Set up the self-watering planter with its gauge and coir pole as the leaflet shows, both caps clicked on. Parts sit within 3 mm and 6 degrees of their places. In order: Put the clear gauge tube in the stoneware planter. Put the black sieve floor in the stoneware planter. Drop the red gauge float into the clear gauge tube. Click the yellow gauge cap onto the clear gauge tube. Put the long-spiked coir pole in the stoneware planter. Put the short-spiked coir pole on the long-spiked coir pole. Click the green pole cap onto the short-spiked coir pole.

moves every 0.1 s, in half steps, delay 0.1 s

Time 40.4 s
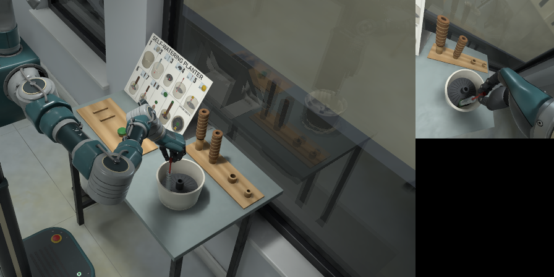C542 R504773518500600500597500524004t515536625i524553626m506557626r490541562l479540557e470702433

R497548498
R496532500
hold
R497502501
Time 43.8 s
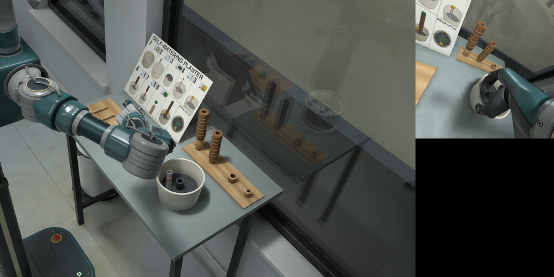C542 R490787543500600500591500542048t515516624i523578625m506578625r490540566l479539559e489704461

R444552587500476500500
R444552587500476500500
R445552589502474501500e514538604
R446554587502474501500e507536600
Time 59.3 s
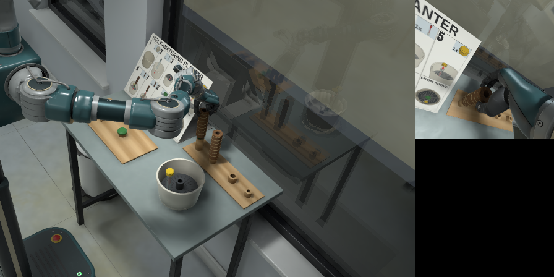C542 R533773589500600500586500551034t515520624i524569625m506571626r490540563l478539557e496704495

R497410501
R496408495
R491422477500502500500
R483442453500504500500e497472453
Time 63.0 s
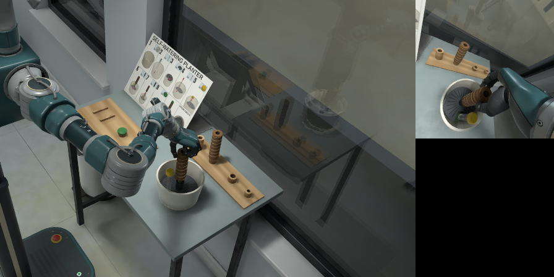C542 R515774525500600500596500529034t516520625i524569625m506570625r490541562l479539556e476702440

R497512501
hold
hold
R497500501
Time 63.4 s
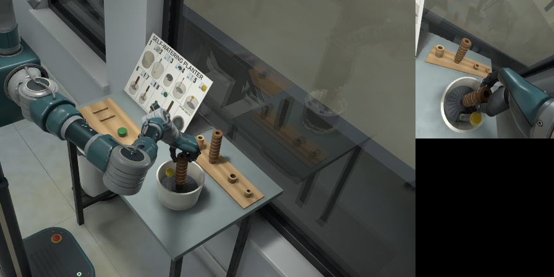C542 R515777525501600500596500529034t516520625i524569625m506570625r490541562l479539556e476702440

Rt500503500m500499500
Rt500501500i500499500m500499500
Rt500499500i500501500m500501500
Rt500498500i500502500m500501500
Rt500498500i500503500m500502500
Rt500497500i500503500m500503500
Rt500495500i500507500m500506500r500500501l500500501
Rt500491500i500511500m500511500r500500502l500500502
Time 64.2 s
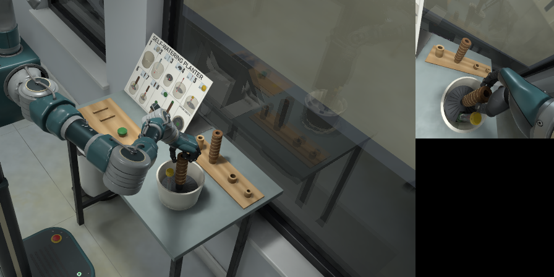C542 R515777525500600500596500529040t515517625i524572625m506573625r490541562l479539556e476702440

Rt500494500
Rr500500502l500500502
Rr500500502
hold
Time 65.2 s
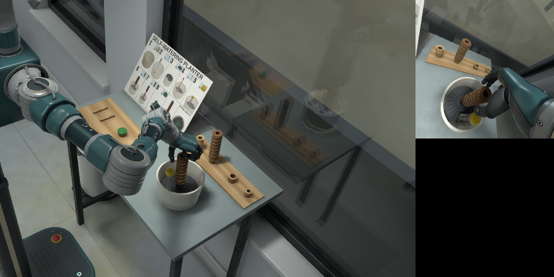C542 R515774526500600500596500529058t515510625i524583625m506583625r490541566l478539559e476702439

R500436507
R517450530500498500500
R535472556500496500500
R550496577500492500500
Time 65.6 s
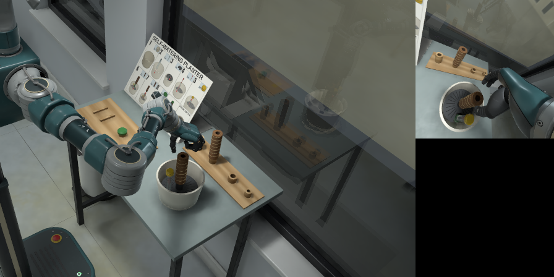C542 R517764529500600500595500530058t515510625i524583625m506583625r490541566l478539559e479700443

R557512589500490500500e553496580
R559520590500490500500e552498586
R559524590500488500500e545500589
R557528589501488498500e537506590
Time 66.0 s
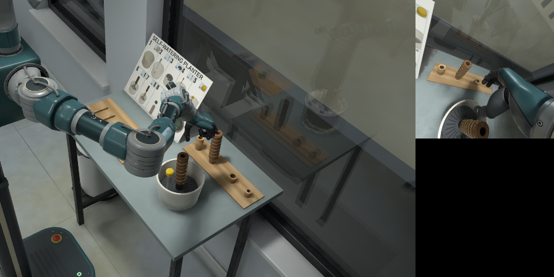C542 R530766547499600500593501536058t515510625i524583625m506583625r490541566l478539559e489700461

R557530589501488498500e533508593
R555534585501490498500
R550534577501492498500
R535532556
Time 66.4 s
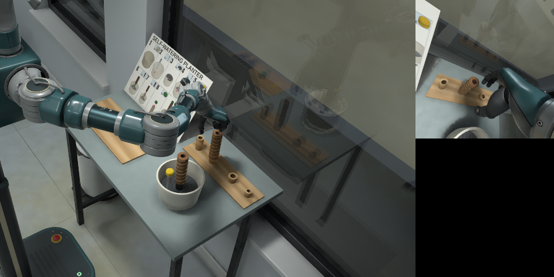C542 R542773565499600500590501544058t515510625i524583625m506583625r490541566l478539559e495702479

R520526532501498498500
R509516513
R502506504
R499500502
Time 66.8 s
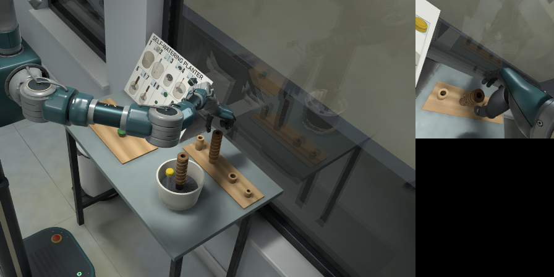C542 R546778571499600500589501545058t515510625i524583625m506583625r490541566l478539559e496704485

R499500502
hold
hold
hold
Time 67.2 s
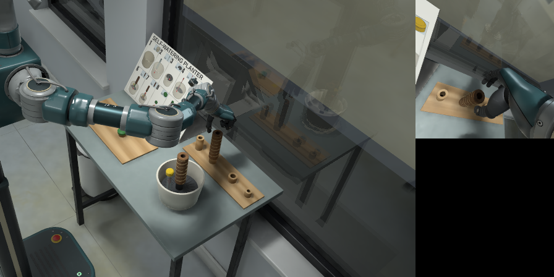C542 R547778571500600500589500545058t515510625i524583625m506583625r490541566l478539559e496705485

R498508499t500502499i500497500m500497500
R500520500t500505499i500495500m500495500
R500532500t500505500
R499536502t500505500i500495500m500495500
R498534499t500504500i500495500m500495500
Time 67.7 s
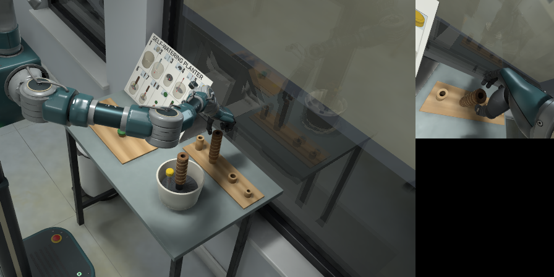C542 R547783571500600500589500545049t515515624i524578625m506579625r490541566l478539559e495707487

R496528500t500504500i500495500m500495500
R496514500t499504500i500495500m500495500e500504507
Rt499504500i500495500m500495500e500498504
R497498501t500504500i500495500m500495500
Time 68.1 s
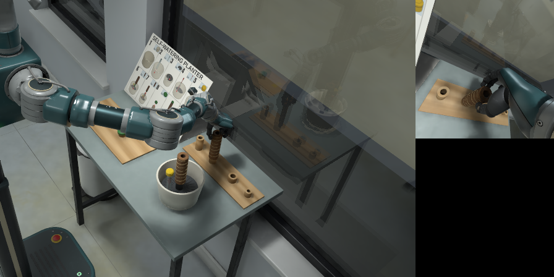C542 R547788571500600500589500545038t515519624i524572625m506573625r490541566l478539559e495709487

Rt500504500i500495500m500495500
R497500501t501500500i499500500m500499500
Rt500503500i499500500r500500499l501500499
Rr500500498
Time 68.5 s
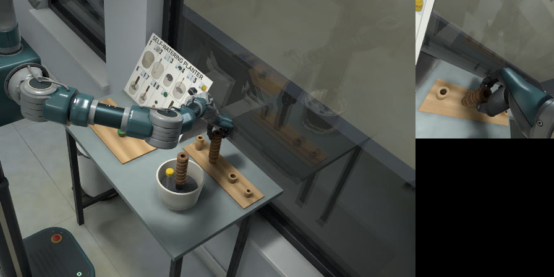C542 R547788571500600500589500545035t515519625i524569626m506570626r490541566l478539559e495709488

Rt500504499i500498499m500498499l500500498
R496496500r500500498l500500498
R497482501
R497462501i500498500
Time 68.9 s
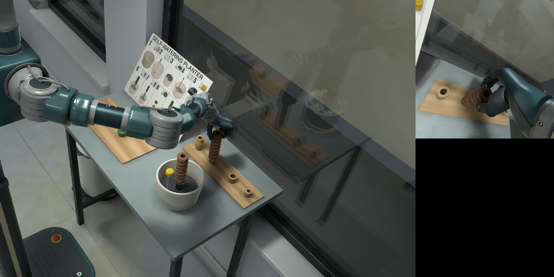C542 R547787571500600500589500545035t515520624i524569625m506570625r490541563l479539557e495708487

R497436501
R495414497
R488398485500502500500e500456471
R477392473500504500500e494452458
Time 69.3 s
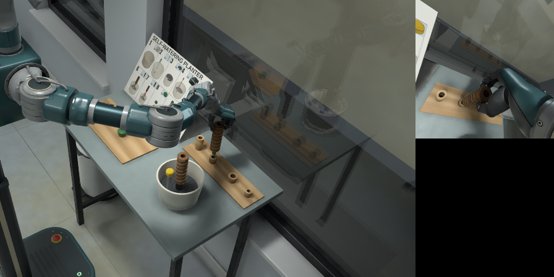C542 R546771570500600500590500544034t515520624i524569625m506570625r490540563l479539557e495702483

R466396457500506500500e489456440
R456406443498508499500e484466433
R449418431497510501500e478474424
R445426427499510502500e473478421
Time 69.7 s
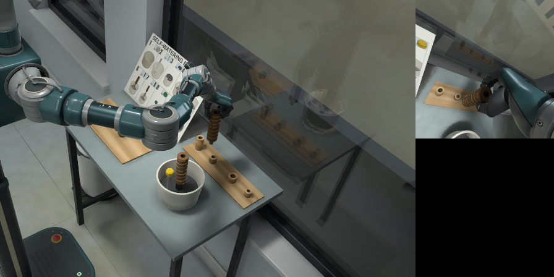C542 R539752559501600500592499540034t515520624i524569625m506570625r490540563l479539557e492694469

R441432422499510502500
R439436418499508502500
R437440417499508502500
R439440418499508502500
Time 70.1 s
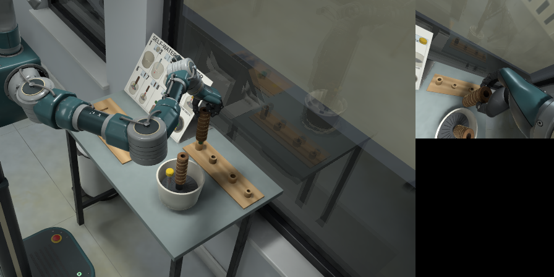C542 R525737541500600501594499533034t515520624i524569625m506570625r490540563l479539557e485692452

R440442419497508501500
R445446427497508501500
R456458443
R470472462
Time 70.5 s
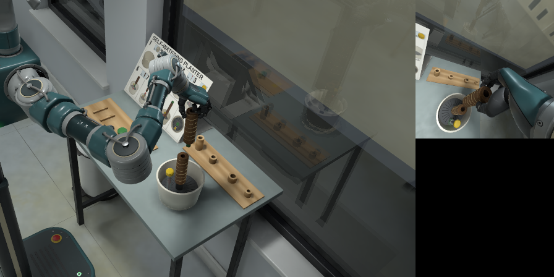C542 R516728528501600500596499529034t515520624i524569625m506570625r490540563l479539557e476694440

R484486480
R491492492500500500500
hold
hold
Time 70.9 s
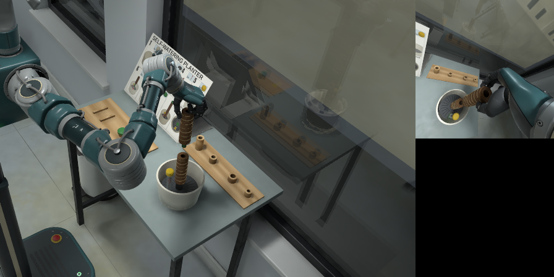C542 R514726525500600500596500529034t515520624i524569625m506570625r490540563l479539557e474695438

hold
hold
hold
hold
hold
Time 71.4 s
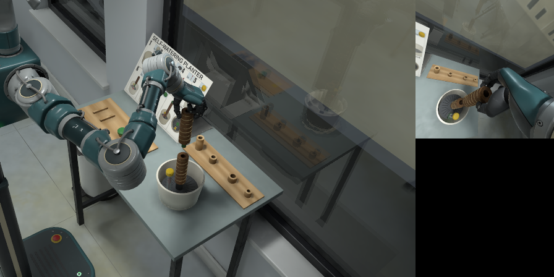C542 R514726525500600500596500529034t515520624i524569625m506570625r490540563l479539557e474695438

R498514503
R498532506t499504500
R498548506
R498550503
R497542501
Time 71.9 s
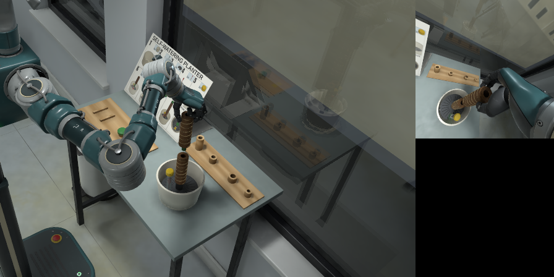C542 R515734526500600500596500529034t514520624i524569625m506570625r490540563l479539557e474697438

R496528500
R496526500
R496528500
R497528501
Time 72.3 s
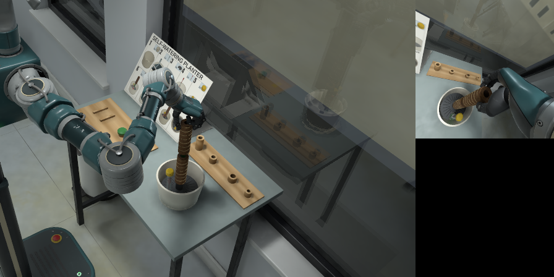C542 R515741526500600500596500529034t514520625i524569625m506570625r490540563l479539557e474698437

R498522499
hold
R496504500
hold
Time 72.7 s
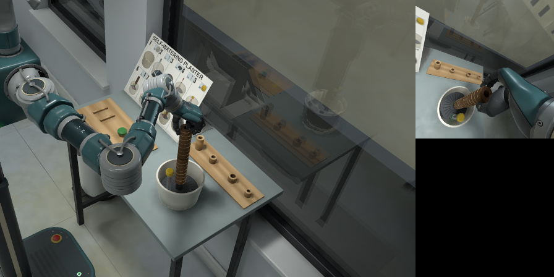C542 R515744526500600500596500529034t514520624i524569625m506570625r490540563l479539557e473698437

hold
Rt501503500i500499500
Rt500501500m500499500
Rt500499500i500501500m500501500
Rt500499500i500502500m500502500
R497498501t500498500i500503500m500503500
Rt500497500i500503500m500503500
Rt500494500i500507500m500506500r500500501
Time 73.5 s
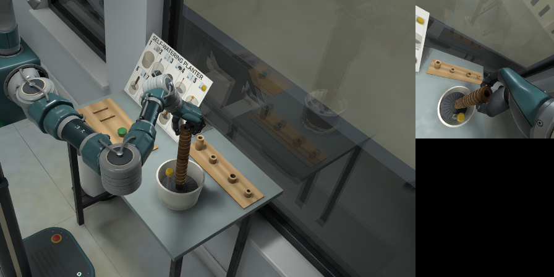C542 R515745526500600500596500529041t514517625i524573625m506574625r490540563l479539557e474698437

Rt501491500i500511500m500510500r500500502l500500502
Rt501494500
Rr500500502
Rl500500501
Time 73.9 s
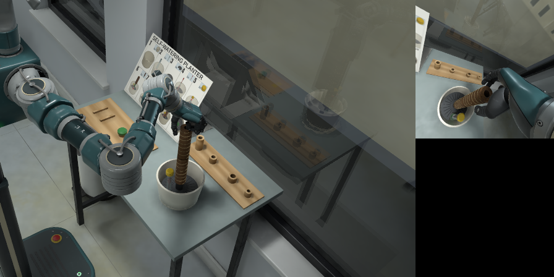C542 R515745526500600500596500529057t515510625i524583625m506583625r490540565l478539559e474698437

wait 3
R497494501
R497480501
R496464500
R494446501
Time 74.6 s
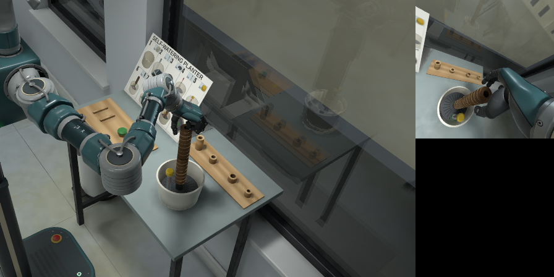C542 R515742526500600500596500529057t515510625i524583625m506583625r490540566l478539559e474698437

R490436505
R473456520e509482513
R448490536500498500500
R430522550500496500500
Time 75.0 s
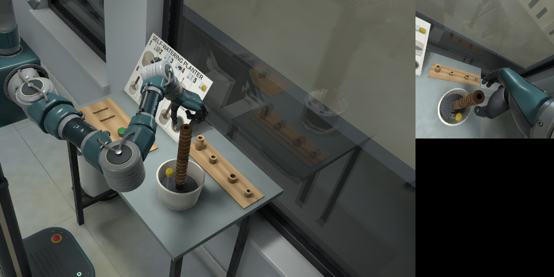C542 R510733529501600500596499529057t515510625i524583625m506583625r490540566l478539559e476695440

R418542557499494502500
R417552558499492502500
R417556558500492500500
R422560559500490500500e539496568
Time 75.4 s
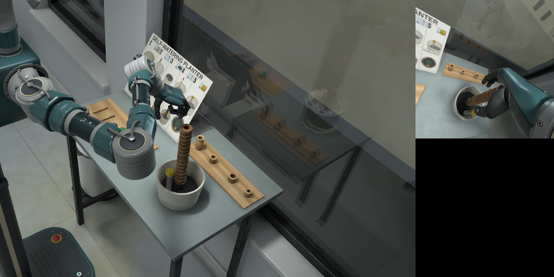C542 R496741540500600500594500533057t515510625i524583625m506583625r490540566l478539559e484693451

R423562560500490500500e542498579
R429562562502492501500e540506590
R431566563501492503500e537518598
R437570564499490502500e531524608
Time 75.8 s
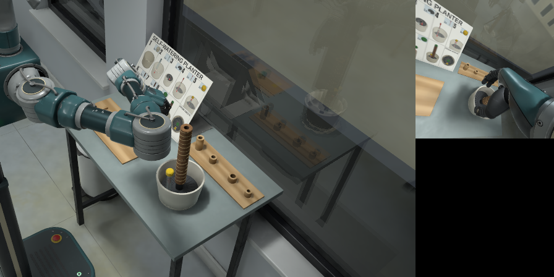C542 R482754552500600500592500539057t515510625i524583625m506583625r490540566l478539559e492694470

R441572566500490500500
R445572567500492500500
R449574567500492500500
R453576570502490501500
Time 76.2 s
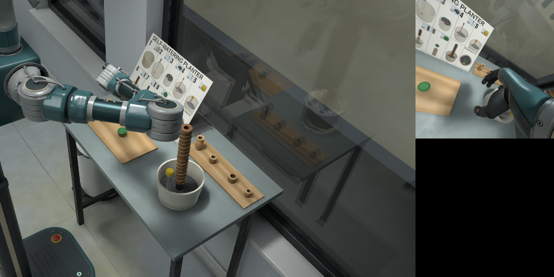C542 R471769566500600499589500545057t515510625i524583625m506583625r490540566l478539559e496703493

R456576569503490499500e493548588
R458578568503492499500e486546588
R460578569500492500500
R460580569500492500500
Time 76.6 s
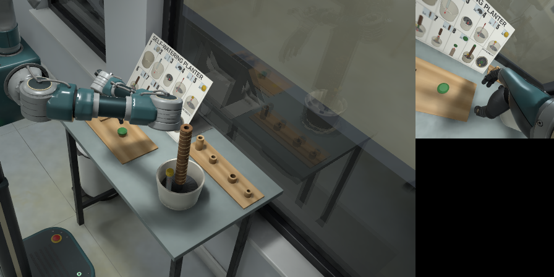C542 R462785581500600500586500550057t515510625i524583625m506583625r490540566l478539559e493713512

R461580568500492500500
R464580563500494500500e466554564
R469574556503496499500e464548555
R476558541503498499500
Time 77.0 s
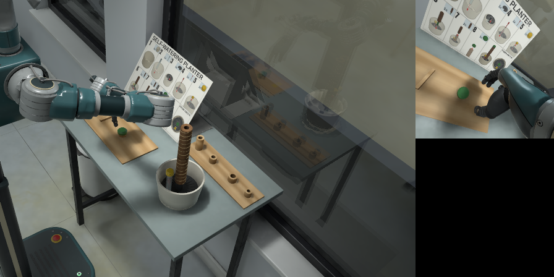C542 R455802594500600499584501555057t515510625i524583625m506583625r490540566l478539559e486724526

R485542524
R493522510
R498510503
R498502503
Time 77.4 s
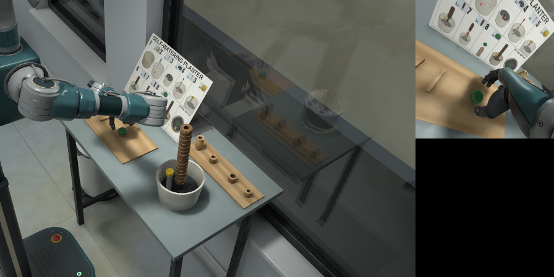C542 R453810599500600500583500555057t515510625i524583625m506583625r490540566l478539559e484729528

hold
hold
hold
hold
R498512499t500505500i499495500m500495500
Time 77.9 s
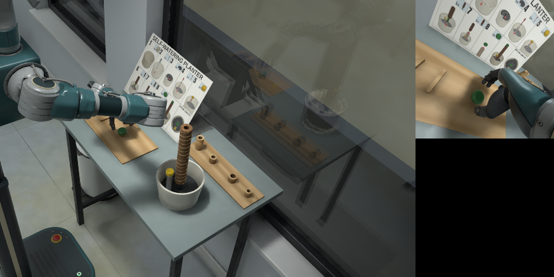C542 R453810599500600500583500555057t515510625i524583625m506583625r490540566l478539559e483729529

R501528498
R500536500i500495500m500495500
R498532499t500504500i500495500m500495500e492512505
R497520501t500504500i500495500m500495500
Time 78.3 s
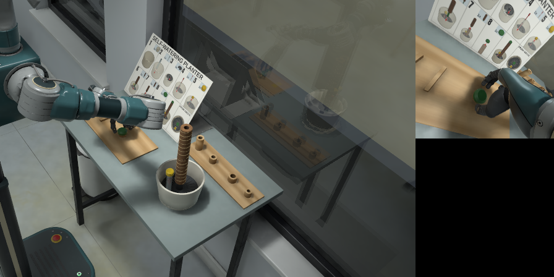C542 R453816599500600500583500555047t515515625i524577625m506577625r490540566l478539559e482732529

Rt500504500i500495500m500495500
Rt500504500i500495500m500495500
R498500499t500505500i500495500m500495500
R498500499t500505500i500495500m500495500
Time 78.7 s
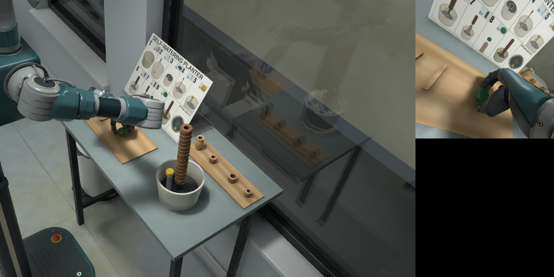C542 R453817599500600500583500555036t515520625i524571625m506571625r490540566l478539559e482732529

Rt500500499i500495500m501500500
Rt500504499i500498499m500498499
Rt501510498i499497499m500496498r500500499l501500499
R497496501t501514498i499496499m500494498r500500497l501500497
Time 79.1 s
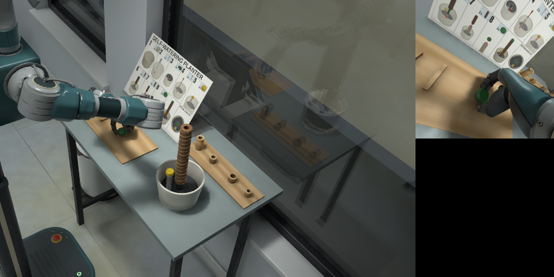C542 R453817599500600500583500555035t515520624i524569625m506570625r490540565l478539559e482732529

R497482501t501511498i499496499m500496499
R498462499r500500497
R499436497m500495499r500500497l501500498
R503414492i500495499l501501498e524448492
